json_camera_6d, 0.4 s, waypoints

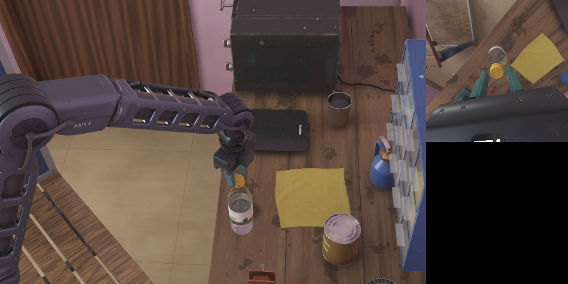R 61 84 1623, 9 65 76, 61 -64 47, 39. Camera 1513, -8 -65 -76
{"arm": {"position": [0.061, 0.084, 1.623], "rotation": [-0.786, -0.423, 0.450, 0.612, -0.635, 0.471], "gripper": 0.039}}

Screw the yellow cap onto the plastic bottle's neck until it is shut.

{"arm": {"position": [0.061, 0.079, 1.617], "rotation": [-0.789, -0.419, 0.448, 0.608, -0.633, 0.479], "gripper": 0.039}}
